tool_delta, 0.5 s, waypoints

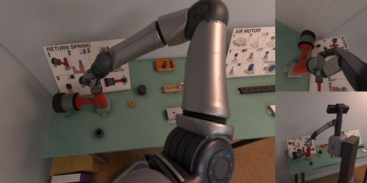R -193 495 354, 1 100 -1, -90 1 44, 40, tips 12 13 104, 20 66 105, 6 67 105, -8 34 55. Base. Head -37 57. Camera 715, 0 84 55, 100 0 0

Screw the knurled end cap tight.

R499501500500500621483t503529492i498484497m499483496r500500496 B500500500 E501500
